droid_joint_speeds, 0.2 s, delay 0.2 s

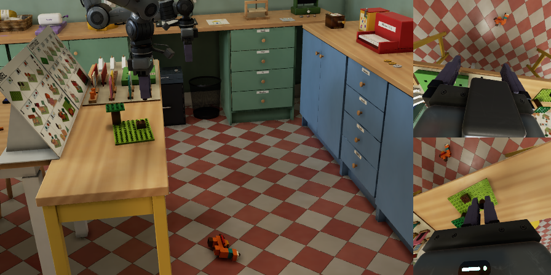R joints 53 72 -85 113 -65 -21 -47, 332 -378 916, 0 0 -100, -14 -99 0, 15. L joints 12 -2 -10 88 3 -100 8, 495 171 894, 0 0 -100, 0 -100 0, 94. Torso joints 554. Base. Camera 416 -1845 1389, 6 91 -40, 100 -9 -4

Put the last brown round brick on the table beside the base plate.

[0.00, 0.00, 0.00, 0.00, 0.00, 0.00, 0.00, 0.92, 0.00, 0.00, 0.00, 0.00, 0.00, 0.00, 0.00, 0.00, 0.000, 0.000, 0.000, 0.00]
